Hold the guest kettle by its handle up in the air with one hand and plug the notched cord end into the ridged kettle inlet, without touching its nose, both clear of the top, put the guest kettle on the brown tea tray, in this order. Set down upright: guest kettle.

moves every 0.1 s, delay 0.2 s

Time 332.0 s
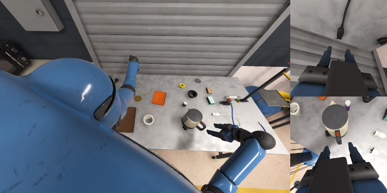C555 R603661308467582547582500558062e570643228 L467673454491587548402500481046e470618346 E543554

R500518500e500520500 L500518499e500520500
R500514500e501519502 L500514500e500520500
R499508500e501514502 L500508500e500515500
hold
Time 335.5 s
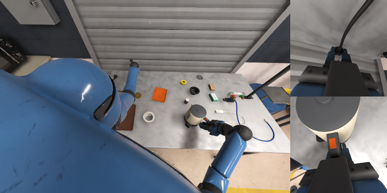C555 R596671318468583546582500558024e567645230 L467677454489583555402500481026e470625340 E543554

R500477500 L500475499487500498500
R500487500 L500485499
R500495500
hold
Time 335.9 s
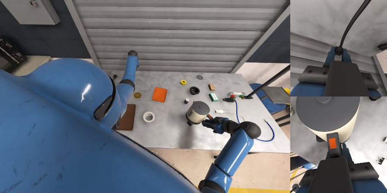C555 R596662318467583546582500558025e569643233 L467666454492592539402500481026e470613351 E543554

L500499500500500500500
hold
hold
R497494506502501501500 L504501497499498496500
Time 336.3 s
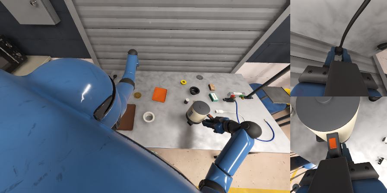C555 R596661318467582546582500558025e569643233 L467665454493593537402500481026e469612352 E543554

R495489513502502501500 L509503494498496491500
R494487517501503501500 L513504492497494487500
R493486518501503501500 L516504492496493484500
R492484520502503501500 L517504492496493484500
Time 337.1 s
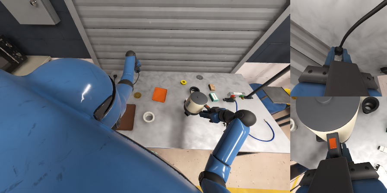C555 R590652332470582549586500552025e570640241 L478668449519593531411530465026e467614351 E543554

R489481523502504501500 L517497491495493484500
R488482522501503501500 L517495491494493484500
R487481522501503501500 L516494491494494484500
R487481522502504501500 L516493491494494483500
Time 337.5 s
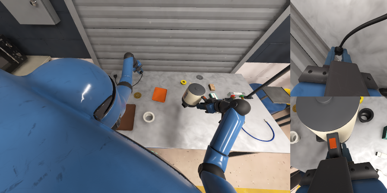C555 R585645342473582551589501546025e570636248 L486668445539588528426548453026e466616349 E543554

R487482522502504500500 L516492491494494483500
R485481521502503500500 L514489492494495484500
R485481520502503501500 L513488491493495484500
R485481520502504501500 L513487491493495484500
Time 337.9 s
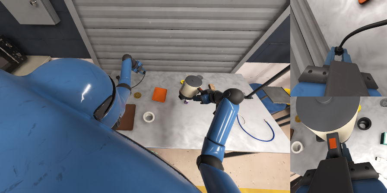C555 R580638351476582553591500541025e569632256 L493665442555579526442559443026e464618347 E543554

R484481520501504501500 L513486492493496484500
R483482520501504501500 L512484492492496483500
R483482519502504501500 L510483491492496483500
R482481518502503500500 L508482491492497484500
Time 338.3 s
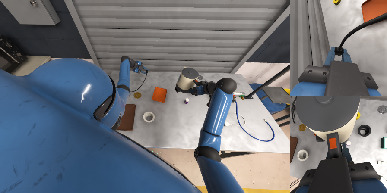C555 R572630361479581554594501535025e566626264 L500659438574564523465565432026e463620345 E543554

R481481518502503500500 L508481491492497484500
R481482517502504501500 L507480491492497483500
R481482517502504501500 L506479491492498483500
R480481516502503501500 L504478492492499484500
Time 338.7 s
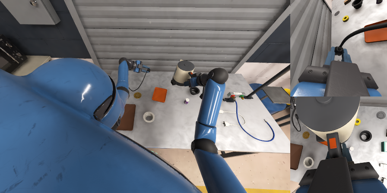C555 R564623370482581556596501530025e562621271 L504651435586546520485562423026e461622343 E543554

R480481515501503500500 L502477491492499484500
R479481515501504500500 L500477491492499483500
R478481515502504501500 L499476491492500483500
R478482514502503501500 L498475491492501483500
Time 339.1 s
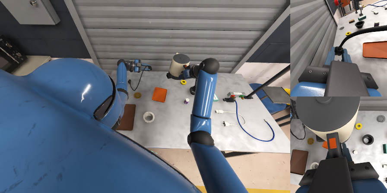C555 R556616376485581557597501525025e557614277 L505643432594528518500555417026e460623341 E543554

R478482513502503500500 L496475490492501483500
R478482512502504500500 L494474490492501484500
R477482512502504501500 L492474490493502484500
R477482511502503501500 L490474489493503483500
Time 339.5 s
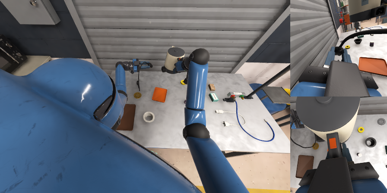C555 R545608383488581558598501518025e551607283 L504631427599502516514541410026e458625339 E543554

R476482510502503500500 L489474489493503483500
R476482510502503500500 L487474489493503483500
R476482509502503500500 L485474489494504483500
R476482508501503501500 L483474488494505483500
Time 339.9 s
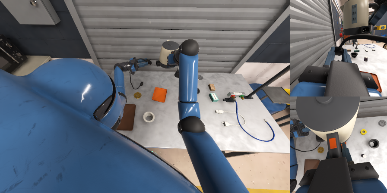C555 R536602388491580559599501513025e544600287 L500621423597481513518529406026e457627337 E543554

R477483507501503501500 L482475487494505483500
R479484507502503500500 L480476487495505483500
R480486506502503500500 L478477487495506483500
R484487504 L475478486496507484500
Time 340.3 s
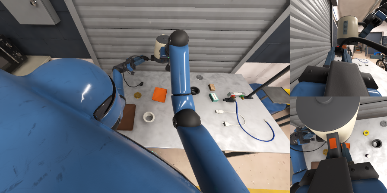C555 R524595392494580559600502508025e538591290 L492609418589455510518514403026e456629334 E543554

R486489503502502500500 L474479485496507484500
R488490503 L474479486496507484500
R489491503501501501500 L477481486497507484500
R495494501501501500500 L491486489499505488500
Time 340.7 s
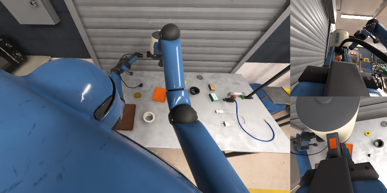C555 R517590394497580560600501504025e533585291 L481599412576435505510504401026e455631331 E543554

L507492494499503493500
R500498499502500500500 L516496498
L518498499
L511499499
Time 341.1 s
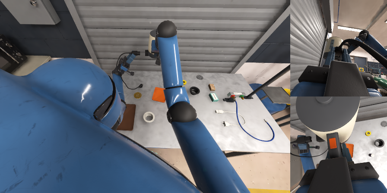C555 R515589395497580560600501503025e531582292 L479594408565424502503500400026e457633329 E543554

hold
hold
hold
hold
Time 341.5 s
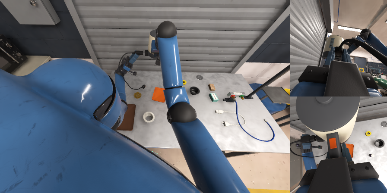C555 R515589395497580560600501503025e530582292 L483594408565424502503500400026e459634328 E543554

hold
R501497499
R501497499 L501498498
hold
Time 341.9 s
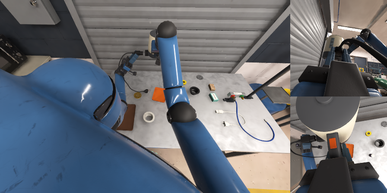C555 R515589395497580560600501503025e530582292 L483594408565424502503501400026e458634328 E543554

hold
hold
hold
hold
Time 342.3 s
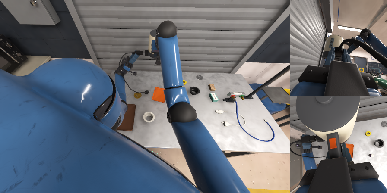C555 R515589395497580560600501503025e531582292 L483594408565424502503500400026e459634328 E543554

L502498499500501499500
L505497498501502499500
L506498498
L507499499
L507499499
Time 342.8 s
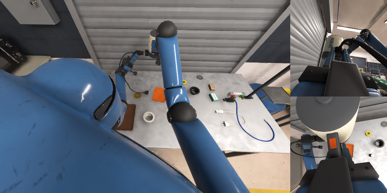C555 R515589395497580560600501503025e531582292 L484593408564423500502501400026e459634329 E543554

L506499499
R499497500 L505500499
R498498500 L504499498500501499500
R497498501502499501500 L504499498499502499500
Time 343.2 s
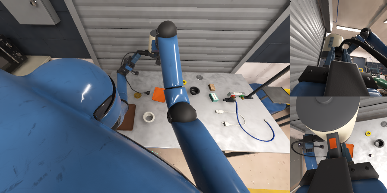C555 R515589395497580560600501503025e531582292 L487593408564423500502501400026e460634329 E543554

R495499501502498502500 L506499497499503499500
R494500501502498502500 L508499497500503499500
R493500501503497502500 L509498497500504499500
R493501502503495502500 L509497496500507500500
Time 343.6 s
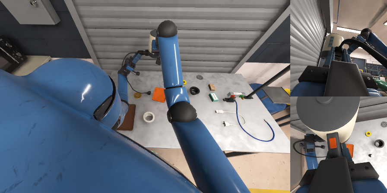C555 R515589395497580560600501503025e531582292 L488594408562422501501499400026e461634328 E543554

R493500503502495502500 L509497496500508500500
R492500502502497500500 L509496496500505502500
R490500500502499499500 L509496495501501504500
R489501498501500500500 L507496494502498502500
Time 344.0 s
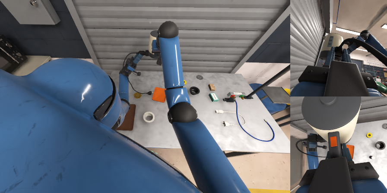C555 R515588396494579561600502506025e532582292 L490594409561421500496497400026e462634330 E543554

R488502498501500502500 L507496494502497499500
R490504499501499505500 L509496495502499497500
R491505501501497507500 L509496496502501495500
R492504503501495506500 L509496496501504496500
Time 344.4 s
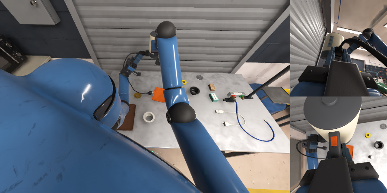C555 R515588396498578562600500503025e530583292 L490594408562421503500496400026e462635327 E543554

R492503504501494504500 L510496496501507498500
R490501504501493502500 L509495495502508502500
R489500503502494500500 L508495494502508505500
R488499501502496499500 L508495494502505506500
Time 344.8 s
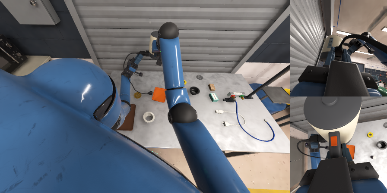C555 R515589396493578562600504505026e532583292 L490595409556417502497496400026e463635328 E543554

R487499500502498499500 L508495494502501506500
R487500498502500500500 L509495494502498504500
R488502498501501502500 L509496495502497501500
R489504499501500505500 L509496495502499498500
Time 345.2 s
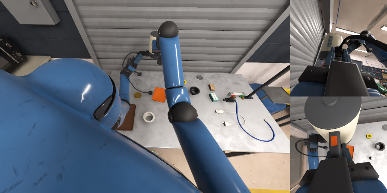C555 R515588396495578562600501507026e531582292 L491594408561421500495496400027e463634329 E543554

R490505501501497506500 L509496496502501496500
R491505502501495506500 L509496496502504496500
R491503503501494505500 L509496495502507498500
R490502503501493502500 L508495494502508502500
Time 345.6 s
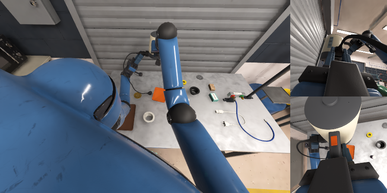C555 R515588396496578562600503504026e531584292 L491594408559419503499496400027e464635327 E543554

R489500503501494500500 L508495494502507505500
R488500501 L508495494502504504500
R488501500502499501500 L508495494502500502500
hold
